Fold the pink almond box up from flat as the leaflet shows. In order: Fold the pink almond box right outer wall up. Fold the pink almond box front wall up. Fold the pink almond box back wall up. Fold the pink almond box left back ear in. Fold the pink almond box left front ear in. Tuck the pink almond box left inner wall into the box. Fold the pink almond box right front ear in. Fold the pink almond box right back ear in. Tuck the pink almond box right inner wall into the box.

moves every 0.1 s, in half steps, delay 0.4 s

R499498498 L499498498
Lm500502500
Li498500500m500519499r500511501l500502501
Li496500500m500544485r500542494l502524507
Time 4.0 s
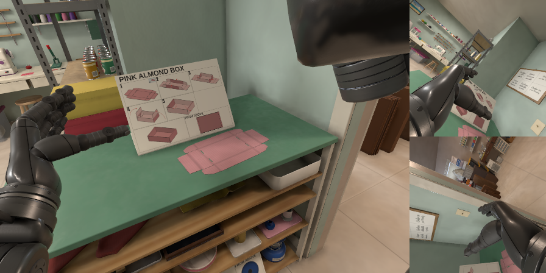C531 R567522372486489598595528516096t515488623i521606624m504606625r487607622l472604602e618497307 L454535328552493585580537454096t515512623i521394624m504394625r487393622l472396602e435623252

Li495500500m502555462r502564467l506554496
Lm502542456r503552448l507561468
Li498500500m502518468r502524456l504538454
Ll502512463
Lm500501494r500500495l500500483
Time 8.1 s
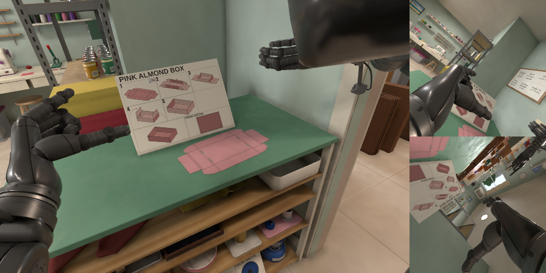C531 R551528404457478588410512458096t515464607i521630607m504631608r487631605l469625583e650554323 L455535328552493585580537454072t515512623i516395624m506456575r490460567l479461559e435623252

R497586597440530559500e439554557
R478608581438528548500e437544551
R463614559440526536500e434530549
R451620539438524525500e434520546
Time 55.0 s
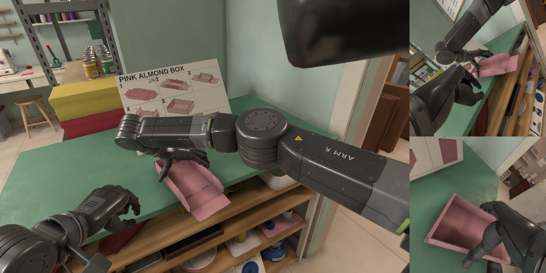C531 R476613382507600504589492546096t515467610i521621616m504617619r488619614l472612597e524561342 L453600331515590541469543415000t515464624i516442625m506456575r490460566l479460559e412601227

R502496499
R502494499
R503486498l499503496
R504476500e498482497
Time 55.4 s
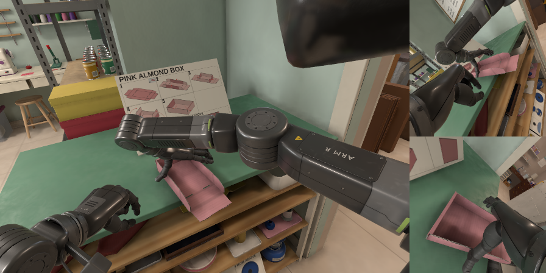C531 R476613382506600504588493546096t515464606i521631605m504629609r487630605l470621588e524561342 L454600331515590541469543415000t515464624i516442625m506456575r490460566l479460559e412601227

R504458500e496464493
R503442498500498500500t500502502i500497502m500498502r500498502l500499501e497454490
R503458498500474500500i500498501m500499500r500496504e526466517
R502484499498446501500t500508506i500495503m500497501e555480542
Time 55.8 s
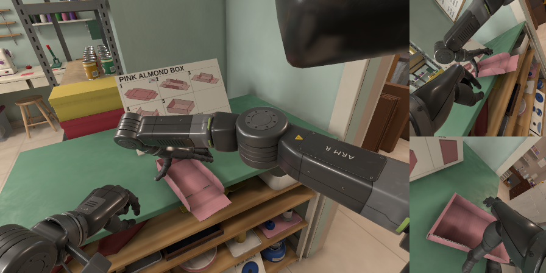C531 R476612382507600503588493546096t515463606i521630607m504630609r487631604l470623586e524560342 L453600331515590541469543415000t515464624i516442625m506456575r490460566l479460559e412601227

R503500501498426501500t500502502i501500500m500499500r500498502l500501499e572486550
R501500502500406500500t500506504i500497502m500498502
R500500500500394500500t500498499i500501500m500500501
R502502499498390501500t500502501i500499500
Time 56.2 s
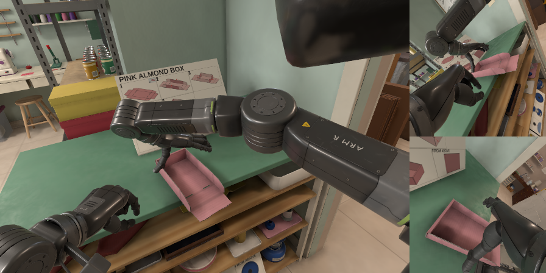C531 R476603382506600504581493558096t515465607i521628608m504629609r487628607l470621589e527552343 L453600331515590541470544415000t515464624i516442625m506456575r490460566l479460559e412601227

R500502500498388501500t500508505i500496503m500498501e611492538
R500502500499390503500t500499500i500501500m499500500
R500500500499394503500t500503502i500499501m500499501
R500500500498398501500t500494496i500502499e584520515
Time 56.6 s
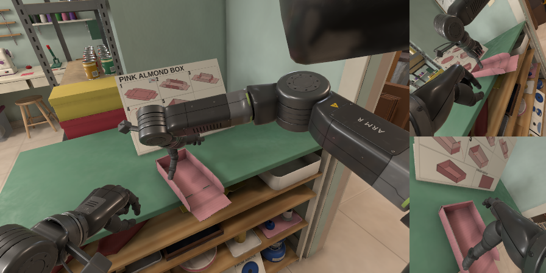C531 R475603383502600507522493597096t515469611i521626609m504627611r487627608l470622587e545548354 L454600331515590541469543415000t515464624i516442625m506456575r490460566l479460559e412601227

R501500502498406501500
R499500503499416503500i500501500
R499502503499426503500m500501500
R499502503499428503500
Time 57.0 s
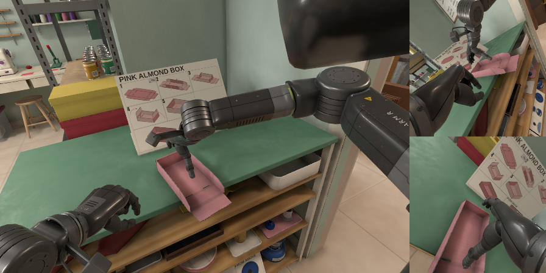C531 R475604383497600506444494583096t515472613i521625610m504626611r487627608l470622587e568549361 L454600331515590541469543415000t515464624i516442625m506456575r490460566l479460559e411601227

R499500503498428501500
R498500504500428500500e473560502
R497500502501426502500e453576500
R500502500500424500500e436562494
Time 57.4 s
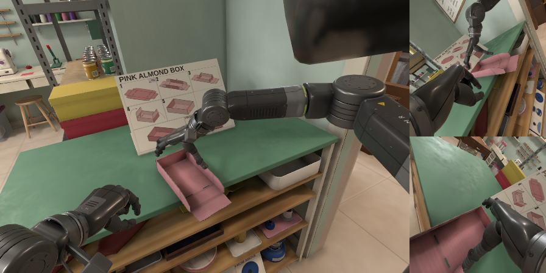C531 R474604383494600503409494541096t515468610i521626610m504626612r487627608l470622587e578554363 L454600331515590541469543415000t515464624i516442625m506456575r490460566l479460559e412601227

R500502500500426500500
R499498498500452500500
R501498497500480500500
hold
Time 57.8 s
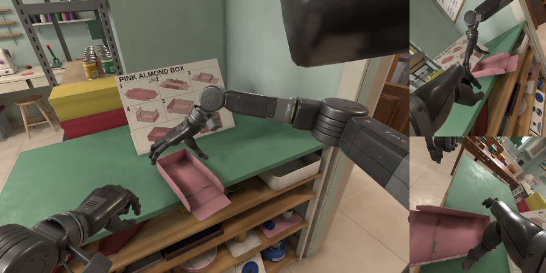C531 R474605384493600499402493480096t515468610i521626610m504627612r487627608l470622587e573567364 L454600331515590541469543415000t515464624i516442625m506456575r490460566l479460559e412601227

hold
hold
hold
R507520503500504500500t500504503i500494504m500494504r500495504l501495505
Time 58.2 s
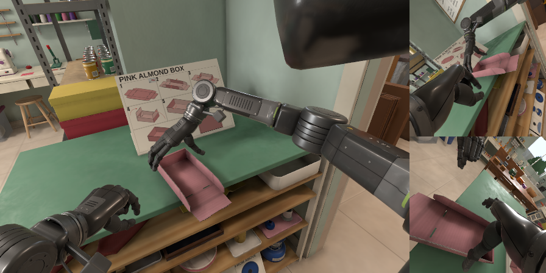C531 R473605383494600496412493452096t515468610i521626610m504627612r487627608l470622587e562570362 L453600331515590541470543415000t515464624i516442625m506456575r490460566l479460559e411601227

R511540507500506500500t500509507i500489508m500489508r500490508l501490509
R511542507t500511508i500488509m500488509r500488509l501489510
R505528501i500489508m500488508r500488508l501491508
R501514497t500503502i500488507m500488506r500487507l501490507
Rt500492495i500498501r500500499l500490507
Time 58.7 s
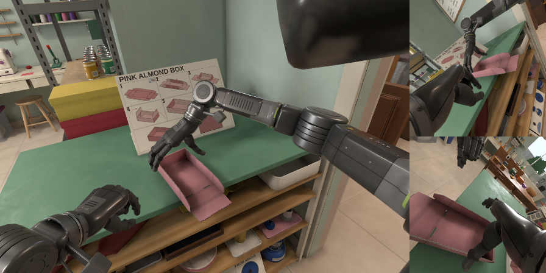C531 R474607384494600496412493453096t515468610i521625611m504626612r487626609l471621588e562571362 L454600331515590541469543415000t515464624i516442625m506456575r490460566l479460559e411601227

R504508500t500505501i500491502m500499499r500498501l500497502
R505506501502504499500t501522508i500486504m500500499r500496501
R503498501502514499500t502537511i500482505m500496499r501495502l500502499
R502492503499526498500t502527507m500492501r500495502l500499501
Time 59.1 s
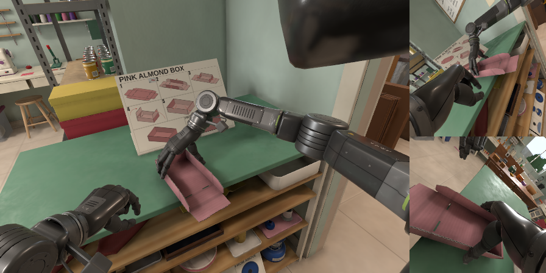C531 R475613385493600496411492455096t515477617i521614620m504612623r487614618l472608600e564575362 L454600331515590541469543415000t515464624i516442625m506456575r490460566l479460559e411601227

R499490505500532500500t502530506i499477507m500485504r500495502l500497502
R494490506500534500500t500531504i499476507r500494502l500495503e521488504 L499498503
R494492506500532500500t498530504r501493502 L485506530499496503500
R492494507501532502500t497531504i499473507l500498501 L470514560499490505500
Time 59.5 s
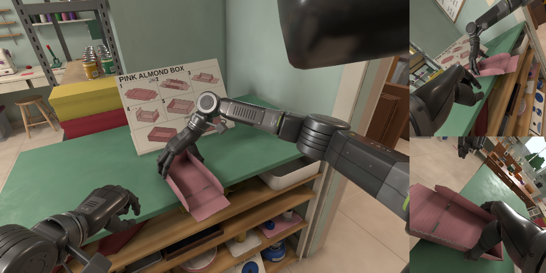C531 R475613385493600497409493459096t515483620i522609622m504609622r487611619l472605602e565575362 L454600331515590541469543415000t515464624i516442625m506456575r490460566l479460559e411602227

R492500510501532502500i499472507m501484502r501492502 L467518573498488508500
R493502509500532500500 L470520574498488508500
R496504505502532499500t496530503 L477526574498488508500
R498506504502530499500 L486528571498488508500
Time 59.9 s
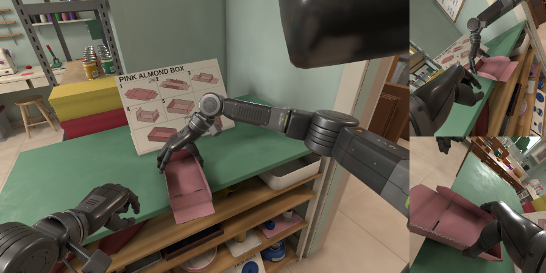C531 R473612386493600498402493482096t518486621i521612622m504609625r487611620l472601604e570573363 L452600334514590541470543415000t515464624i516442625m506456575r490460566l479460559e412602229

R499508503500526500500t494529503i499470507 L502528555497490507500
R501510502502518499500 L513524534499492505500
R503510501502510499500 L512512516
R502508499501504497500t494527503m501481502r502489503e497494499
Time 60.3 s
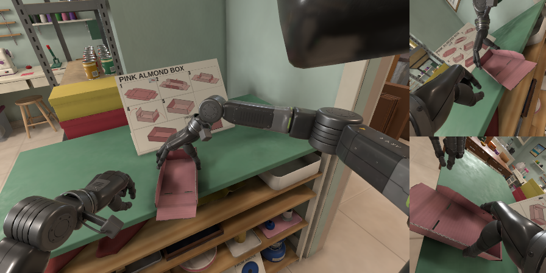C531 R472612388493600500400493506096t518486622i521613621m504609625r487611619l473599605e572572363 L445606350505592540476540411000t515464624i516442625m506456575r490460566l479460559e415604242

R502508499
hold
hold
Rt493526503i499469508m501481502r501488503
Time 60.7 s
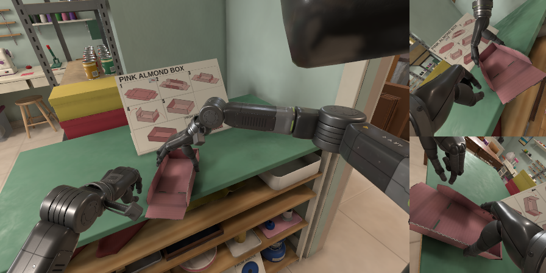C531 R471613389492600501402491520096t516487622i522614621m504611624r487613619l473599605e574571363 L446611359500592538479537410000t515464624i516442625m506456575r490460566l479460559e419606250

L513504495500502500500
L536514486500508500500
L552514485500510500500
L556508497
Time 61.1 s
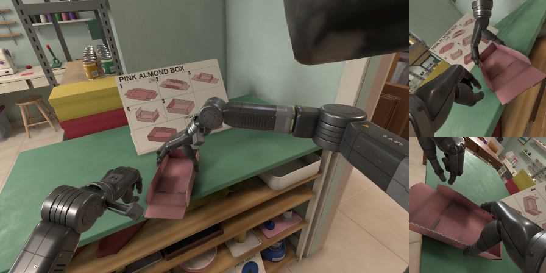C531 R471613389492600501402492520096t516487622i522613621m504611624r488613619l473599605e573570363 L446611359500592538479538410000t515464624i516442625m506456575r490460566l479460559e419606250

L550504514
Rt493525503i499468508r501488504 L545500529
L532498539
L521500543
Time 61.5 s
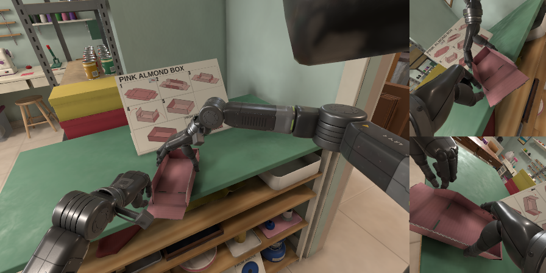C531 R471613389492600501403492521096t516486622i522614621m504611624r488612619l473599605e574570363 L453613357502592538475538411000t515464624i516442625m506456575r490460566l479460559e420608249

Rr502485504 L509500546i499494501
L502502546i498488503
Rt498524503i500468508 L496504540i497482506
Rt505532503i501470508m502484502r502492502 L493504527i495475508
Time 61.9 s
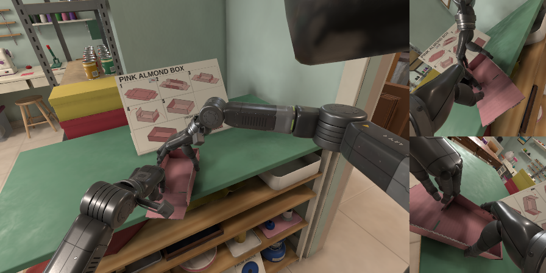C531 R471613389492600502403491521096t514486622i522613621m504611624r487613619l473599605e574570363 L461614362502592538475538411000t515464624i517446624m506456574r490460566l479460559e425609257

L497502507i494470509
L504496479i496477504
Rt498531503m500483502r500493502 L515480451500498500500i499496500
L528470434499494498500i501508499
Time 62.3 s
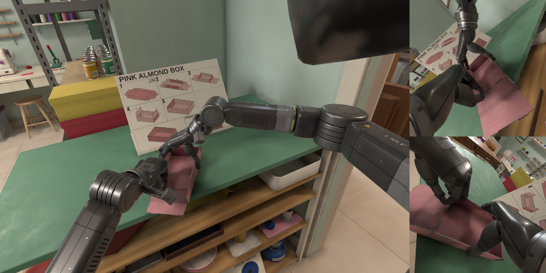C531 R472613392491600502403491523096t511487622i518614620m502611624r486612619l473599605e574570363 L462613370502592538474538411000t515469625i519459619m506456574r490460566l479460559e428608263

Rt495530503 L544468430499492494500i502511498
Rt494526503i500471509m501484502 L558470437499492494500i501508499e501508495
Rt494527503i500470509 L569480452499492494500
Rt494530503i501468509m501483502 L580494466499494494500
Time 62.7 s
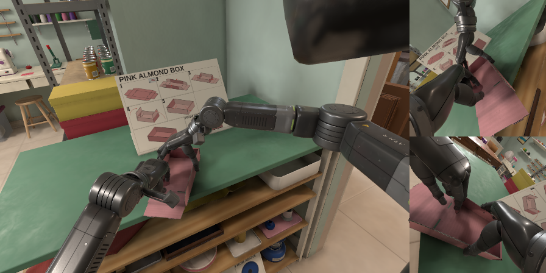C531 R471613390492600502403492521096t517488622i520615620m504611624r488613619l473599605e574570363 L464611365502592538476537411006t515465624i514431627m506456575r490460566l479460559e427608261

Rr501493502 L571514486497494495500
L545532506497494495500
L506536510
Rt493531503 L462522499
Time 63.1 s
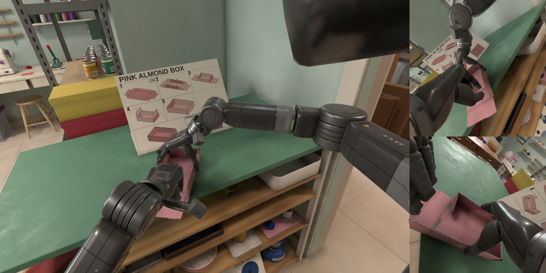C531 R471613390491600502403491521096t515487622i519616620m503611624r487613619l473599605e574570363 L478606353504592538483538409001t515465624i516441626m506456574r490460566l479460559e428611260

L441510498
L445502509
L457502526
L467502538500498500500
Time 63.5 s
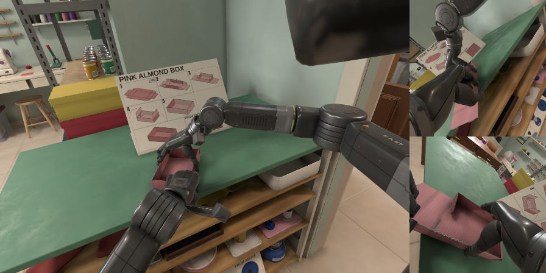C531 R471613390491600501403491522096t515487622i520615620m503611624r487613619l473599605e574570363 L484613354505593537487537408001t515465624i516441626m506456575r490460566l479460559e434616262

Rt493531503m502483502r502493502 L483500545
L495498547i500500499
L504500546
L512500544i498490502
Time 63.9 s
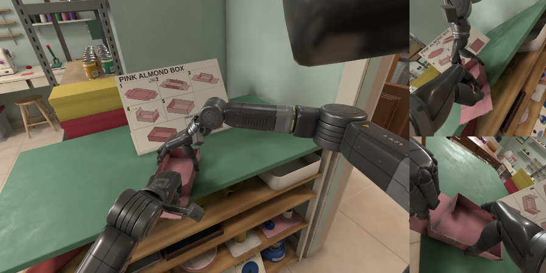C531 R471613389491600502403491522096t514487622i520615620m503611624r487613619l473599605e574570363 L473614357505593537487537408000t515465624i516442626m506456574r490460566l479460559e429614258

Rt501529503r501491503 L513502537i497483506
Rt511530504i501469509m500482502r500492503 L509502523i496477508
L499500505t500496499i495471508
L487494487i495467508
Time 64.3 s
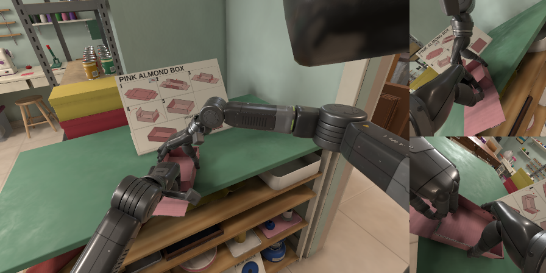C531 R471613391491600502403491522096t506488621i519615620m504612624r488615618l473599605e574570363 L473614366505593537487537408000t515467625i519457620m506456574r490460566l479460559e431612263

Rt503531503m500484502 L480482458503504498500t500503500i497477501
Rt499531503 L477470437510512494500t500507500i500494499e454498439
Rt497531503m501484502r500494502 L475472427514518492500i501504498
Rt496531503 L475480422515518491500i501509499
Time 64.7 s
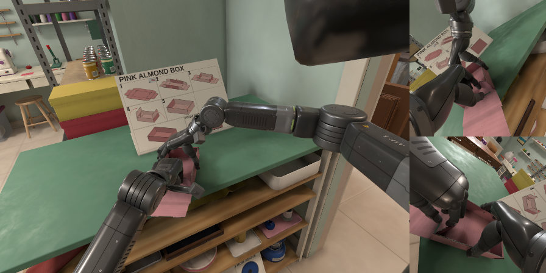C531 R471613390491600501403491521096t511488622i520615620m504611624r488614618l473599605e574571363 L473614369505593537488537408004t515466624i515437626m506456575r490460566l479460559e433612267

L474494420516520488500
Rt495531503i501469509r501494502 L473510423516520488500i500503500
Rt494531503m501484502 L476522440514518489500
L483532464511514491500
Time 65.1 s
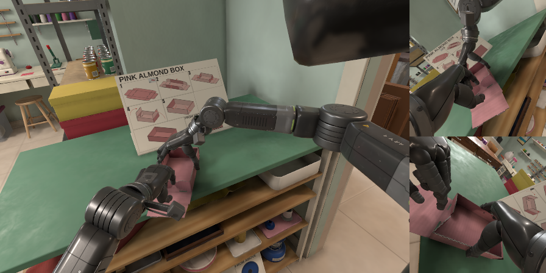C531 R471613390491600502403491521096t510487622i520615620m504611624r488614618l473599605e574570363 L469609358511590543482544412014t515471624i515427626m506456574r490460566l479460559e425611255

Rt494531503m501484502 L491528485507508496500i500501500
R502510496
Rt494532503r501494502 L500502500
hold
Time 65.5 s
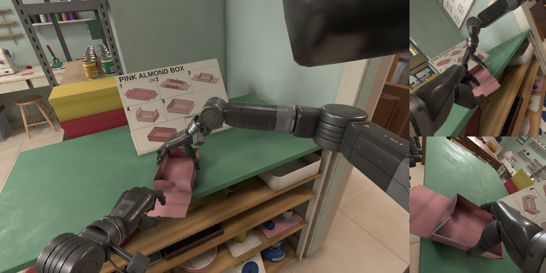C531 R471613389491600502403491522096t508487621i521615620m504611624r489614618l473599605e574570363 L464611342526582551474557422012t515472624i515433626m506457574r490460566l479460559e418611232

hold
Rt494532503m501484502 L508522514500498500500
L517544532500494500500
L517534544
L511502547
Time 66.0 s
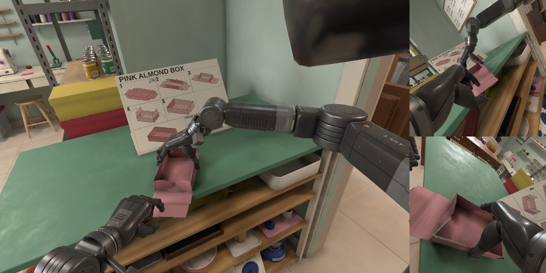C531 R471613389491600501403491522096t506487621i521614621m505611624r489614618l473599605e574570363 L463614341528581552473559424012t515472624i515433626m506457574r490460566l479460559e418611227

L505472536
L503444524
L502428522
L505426532
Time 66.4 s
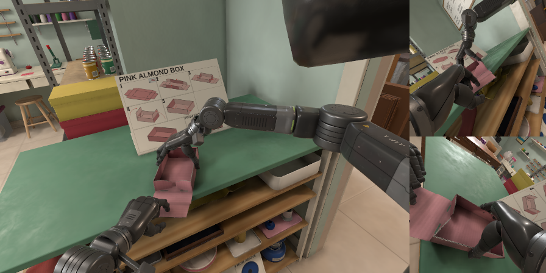C531 R471613389491600501403491522096t505487621i521614621m505611624r489614618l473599605e574570363 L465620347527580553475559423012t515472624i515433626m506457574r490460566l479460559e421616232

L508438544
L508450553t499499500
L507468551
L506480538
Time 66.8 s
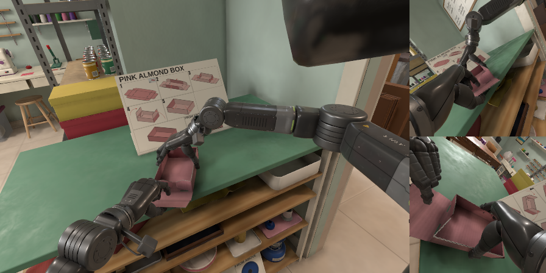C531 R471613389491600501403491522096t504487621i521614621m505611624r490614618l473599605e574570363 L466610354526581553475559423013t515473624i515433626m506457574r490460566l479460559e421613242

L499486491t500498500
L493490441
L489502411
L489516399
